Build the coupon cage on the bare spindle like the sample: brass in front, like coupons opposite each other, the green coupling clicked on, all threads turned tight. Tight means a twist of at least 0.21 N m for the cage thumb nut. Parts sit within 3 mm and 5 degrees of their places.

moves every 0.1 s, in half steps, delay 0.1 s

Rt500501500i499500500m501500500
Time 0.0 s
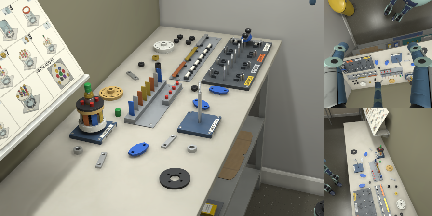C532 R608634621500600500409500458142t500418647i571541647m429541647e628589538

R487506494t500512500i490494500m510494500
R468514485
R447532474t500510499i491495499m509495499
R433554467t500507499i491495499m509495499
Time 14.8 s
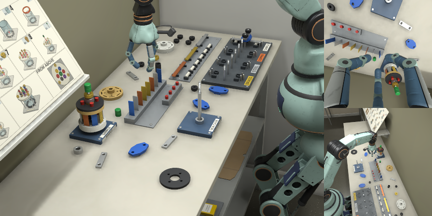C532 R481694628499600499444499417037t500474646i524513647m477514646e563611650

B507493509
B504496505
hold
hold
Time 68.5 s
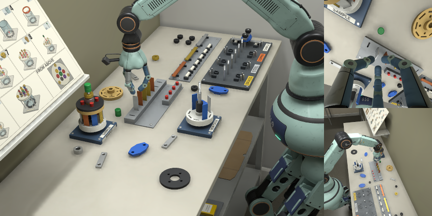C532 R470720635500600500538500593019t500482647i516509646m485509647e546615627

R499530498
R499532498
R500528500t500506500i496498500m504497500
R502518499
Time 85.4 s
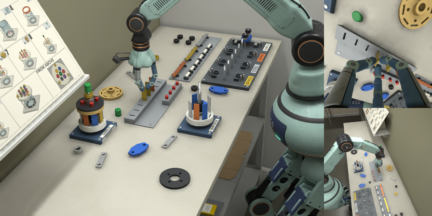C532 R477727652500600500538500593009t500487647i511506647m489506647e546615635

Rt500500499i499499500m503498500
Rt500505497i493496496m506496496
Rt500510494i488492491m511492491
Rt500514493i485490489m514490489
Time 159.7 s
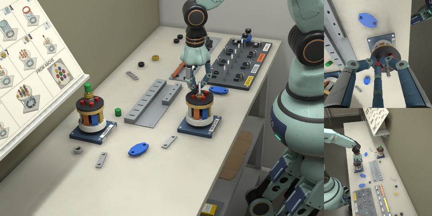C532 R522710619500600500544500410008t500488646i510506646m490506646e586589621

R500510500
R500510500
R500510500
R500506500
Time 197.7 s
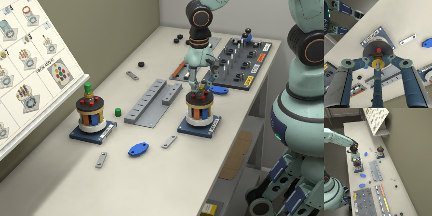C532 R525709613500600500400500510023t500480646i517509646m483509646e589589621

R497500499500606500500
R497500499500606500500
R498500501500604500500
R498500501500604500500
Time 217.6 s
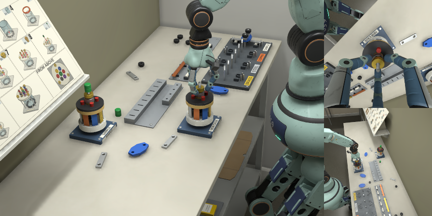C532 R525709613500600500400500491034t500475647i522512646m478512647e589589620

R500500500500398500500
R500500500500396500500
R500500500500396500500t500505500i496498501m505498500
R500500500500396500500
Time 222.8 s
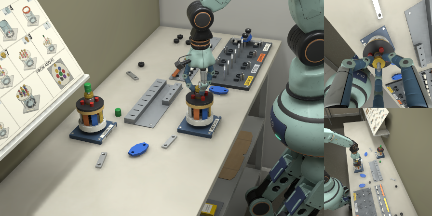C532 R526710613501600500485500599024t500481646i522507647m486510646e589589621

R498480501500494500500
R500460500500484500500t500498500
R496442501500470500500
R489432504500458500500i498501500m498500500
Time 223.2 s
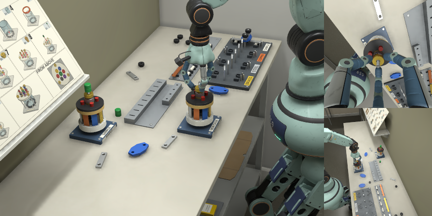C532 R525705613500600500479500598031t500477646i525509647m482512646e592588621

R458450513499448498500i498502499m497500500
R425480521499440498500i498502500m497500501
R403510528500436500500i498502500
R400528529500436500500t500499500
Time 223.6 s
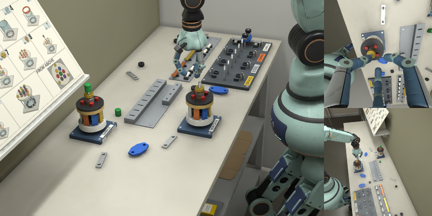C532 R517695616501600500445500583032t500476646i523511646m480512646e590588621

R403538528500436500500
R405542527501434502500
R406546529501434502500
R406548529499434503500
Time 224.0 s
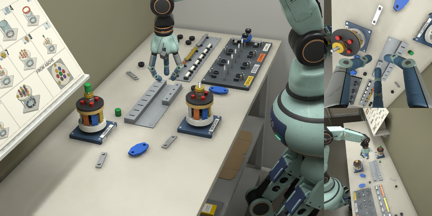C532 R496702622501600500412501548033t500475646i522512647m479512647e570596622

R408552528499434503500
R412554527501434502500
R412556527501434502500
R412558527499434503500
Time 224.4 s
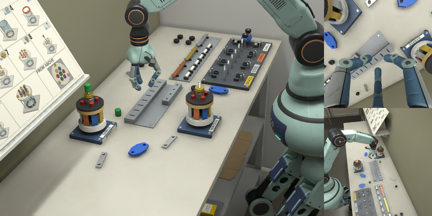C532 R476712628501600500400501500033t500475646i522512647m479512647e551609624

R418558526499438503500
R424558526501440502500
R445552520501452502500
R468546513501464502500
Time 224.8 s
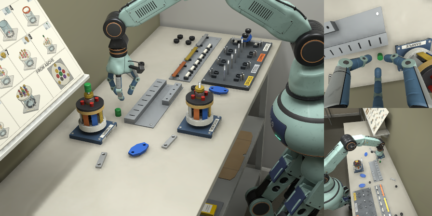C532 R458725634501600500411501455033t500475646i522512647m479512647e536627627

R487528505499480503500
R498510501499492503500
hold
hold
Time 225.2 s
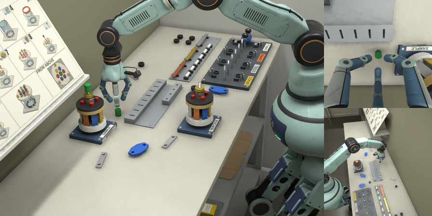C532 R454731636500600500420500440033t500475646i522512647m479512647e532633629

R497512499
R497526499
R499536498
R499536498
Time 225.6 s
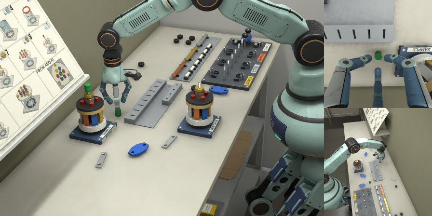C532 R453734636500600500420500439033t500475646i522512647m479512647e531635629

R500532500
R500528500t500504501i496498500m505497500
R500516500
Rt500505500i495498500m505497500
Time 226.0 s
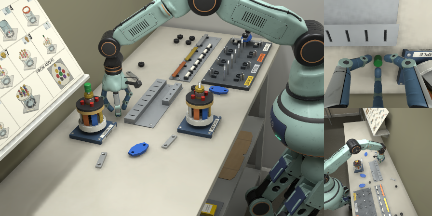C532 R453741636500600500420500440032t500476646i521512647m480512647e530638629

Rt500506500i495497500m505497500
Rt500506500i496497500m505497500
Rt500505500i495497500m505497500
Rt500505497i493496496m507496496
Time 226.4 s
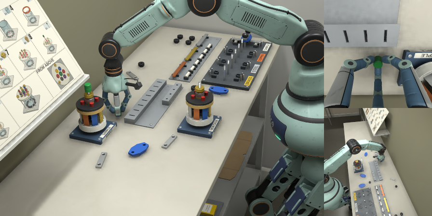C532 R453742636500600500420500440019t500482647i516509647m485509647e530638629

Rt500515492i481489488m519489487
Rt500524485i471483478m529483477
R500496500t500526484i469482476m531482475
R502474499m529482476
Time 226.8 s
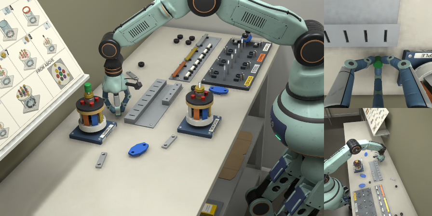C532 R453742636500600500420500440015t500484646i514508646m488508646e530638629

R507446497
R530422490t500524485
R559410481
R580410474502500499500
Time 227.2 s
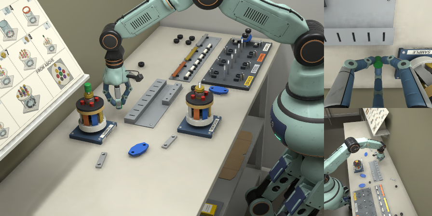C532 R456731635500600500420500440015t500484646i514508646m488508646e534630628

R592416472502502499500
R600422469
R601430468
R605434467
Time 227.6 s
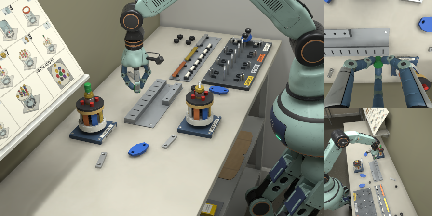C532 R475713629499600501420500440015t500484646i514508646m488508646e552609624

R607438466499502498500
R609444465
R613450466
R613462466
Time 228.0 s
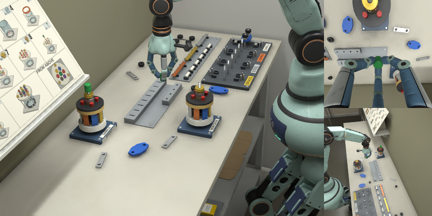C532 R498700621499600501419499441015t500484646i514508646m488508646e574594622

R609474465
R586494472
R561510480
R532512489
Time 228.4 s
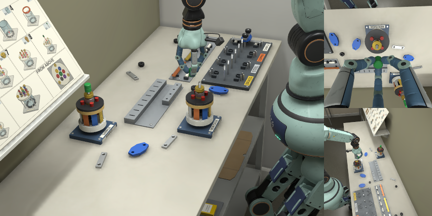C532 R521694615498600501419499441015t500484646i514508646m488508646e595587621

hold
hold
Rm528481476
R500502500
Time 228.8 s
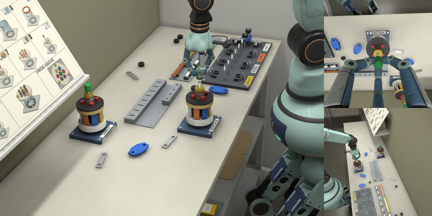C532 R525696613499600500419500441015t500484646i514508646m488508646e598587622

R500504500
R500508500
R500510500
R500512500
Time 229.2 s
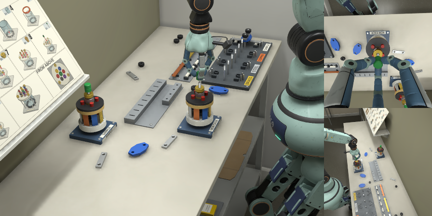C532 R525697613500600500419500441015t500484646i514508646m488508646e597587622

R500510500
R500510500
R500510500
R500510500
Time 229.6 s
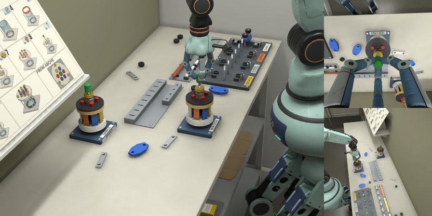C532 R525699613500600500419500441015t500484646i514508646m488508646e596587621

R500512500
R500514500
R500516500
R500516500m528481478
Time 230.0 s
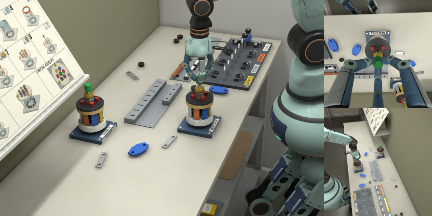C532 R525701613499600500419500441015t500484646i514508646m488507645e595587621

R500520500
R500522500m530483477
R501526502
R501530502
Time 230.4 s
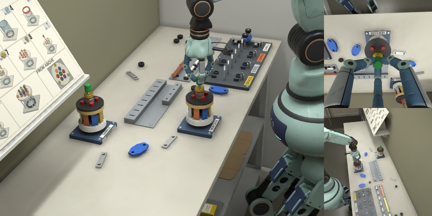C532 R525701613499600500419499441014t500484645i513508645m488507645e594587621

R500526500
R498500501
R498500501
hold
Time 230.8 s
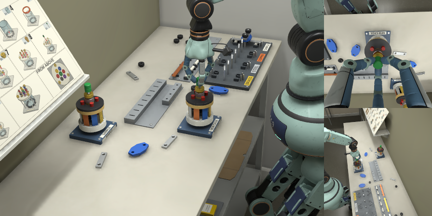C532 R525702613500600500419500441015t500484645i513508646m488508646e594587621

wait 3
R500500500
R500496500
hold
hold
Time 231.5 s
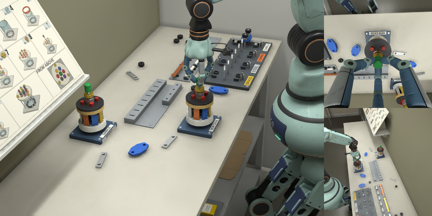C532 R525702613500600500419500441015t500484645i514508646m488508646e594587621

R500496500t500513493i484491490m516490490
R500494500t500501500i499500500m501500500
Rt500498500i502501500m498501500
R500490500t500496500i503502500m497502500
R500472500t500492499i507504499m491505499
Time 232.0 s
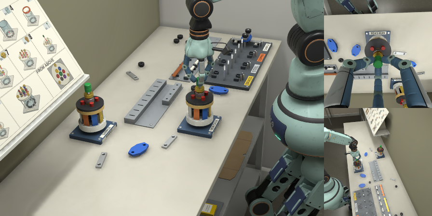C532 R525701613500600500419500441020t500481646i516509646m486509646e594587621

R500452500t500498500i502501500m497502500
R500428500t500488500i510506500m488506500
R501416502499500498500t500486501i513508501m487507501
R501426502m488507500
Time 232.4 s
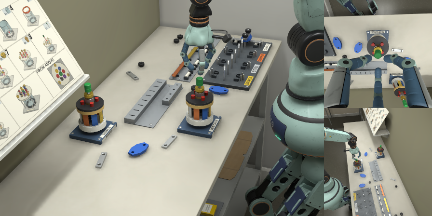C532 R525689613499600500419500441038t500472646i523513646m477514646e600586622

R500444500m493504500
R499472498
R499492498t500499500
hold
